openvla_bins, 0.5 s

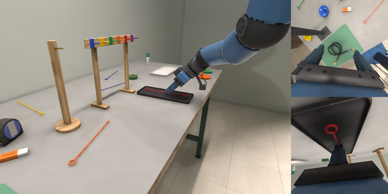R 113 -32 830, -58 59 56, -44 35 -82, 2. L -267 -25 154, -19 85 50, 96 6 27, 94. Base. Camera 327, 0 -92 -39

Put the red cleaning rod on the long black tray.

128 132 129 128 128 127 39 128 128 128 128 128 128 255 128 128 128
